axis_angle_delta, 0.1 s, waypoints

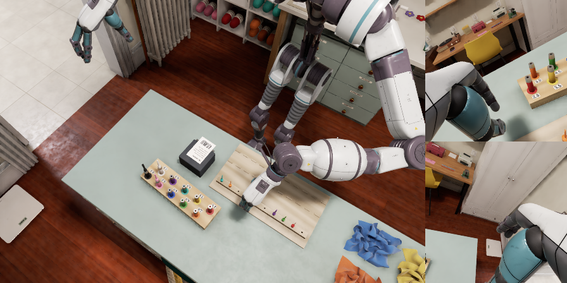R 750 -291 587, 0 0 -100, 98 -20 0, 119, tips 21 -13 152, 30 130 154, 6 130 155. L 672 268 141, 9 -11 -99, -98 -16 -7, 8, tips 22 -38 154, 23 -78 155, 8 -54 93. Base. Camera 1027 415 1242, -35 -33 -87, -70 72 1

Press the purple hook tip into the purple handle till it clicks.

right position: 0.0 0.0 -0.1; rotation: -0.71 0.69 -0.15 0.1; thumb: 0.0 0.0 0.0; middle: 0.0 0.0 0.0
left position: -5.1 7.4 -1.5; rotation: -0.06 0.22 -0.97 3.1; thumb: 0.0 0.0 0.0; index: 0.0 0.0 0.1; middle: 0.0 0.0 0.0
base: 0.0 0.0 0.0
